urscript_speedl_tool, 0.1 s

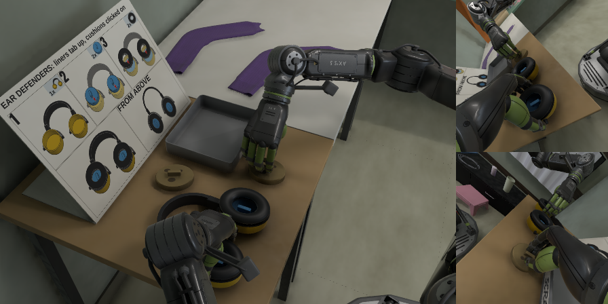R 93 725 662, -3 100 -9, -38 -10 -92, 10, tips 15 34 125, 21 58 126, 4 58 126, -12 58 121, -28 60 109. L -17 712 419, -3 100 1, -41 -1 -91, 87, tips 14 3 124, 21 -100 126, 4 -99 125, -13 -96 122, -27 -92 108. Camera 760, 0 72 69, 100 -1 0

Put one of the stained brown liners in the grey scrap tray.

speedl(in_tool([-0.004, -0.002, -0.012, 0.00, 0.00, 0.00]), a=5) # right
rq_move(251) # right
set_thumb([0.000, 0.034, -0.033]) # right
set_index([0.001, -0.049, -0.017]) # right
set_middle([-0.001, -0.010, -0.015]) # right
set_ring([0.000, -0.052, 0.001]) # right
set_little([-0.001, -0.051, 0.000]) # right
speedl(in_tool([-0.005, 0.003, -0.126, 0.00, 0.00, 0.00]), a=5) # left
rq_move(0) # left
set_thumb([-0.001, -0.017, 0.001]) # left
set_index([0.000, 0.026, 0.009]) # left
set_middle([0.000, 0.021, 0.002]) # left
set_ring([0.000, 0.000, 0.000]) # left
set_little([0.000, 0.000, 0.000]) # left
